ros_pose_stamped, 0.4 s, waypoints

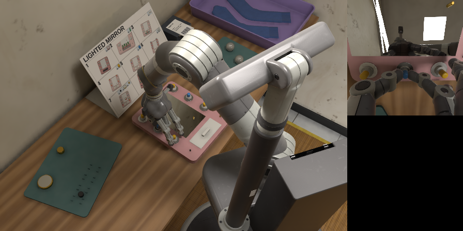R 448 237 57, -5 -2 -100, -85 -52 5, 6, tips 0 -15 174, 30 94 177, 0 14 176, -30 94 176. Base. Camera -357 431 1270, 55 -18 -81, -31 -95 0
pose: {position: {x: 0.4475, y: 0.2372, z: 0.0567}, orientation: {x: 0.872, y: -0.488, z: -0.020, w: 0.020}}
gripper: {position: 0.0062}
thumb: {thumb_x: 0.0000, thumb_y: -0.0154, thumb_z: 0.1740}
index: {index_x: 0.0303, index_y: 0.0944, index_z: 0.1767}
middle: {middle_x: 0.0000, middle_y: 0.0141, middle_z: 0.1763}
ring: {ring_x: -0.0303, ring_y: 0.0940, ring_z: 0.1759}
base: {forward: 0.0000, left: 0.0000, turn_left: 0.000}

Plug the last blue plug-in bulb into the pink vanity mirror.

pose: {position: {x: 0.4468, y: 0.2362, z: 0.0594}, orientation: {x: 0.872, y: -0.488, z: -0.020, w: 0.021}}
gripper: {position: 0.0000}
thumb: {thumb_x: 0.0000, thumb_y: -0.0171, thumb_z: 0.1745}
index: {index_x: 0.0303, index_y: 0.0943, index_z: 0.1767}
middle: {middle_x: 0.0000, middle_y: 0.0146, middle_z: 0.1768}
ring: {ring_x: -0.0303, ring_y: 0.0941, ring_z: 0.1758}
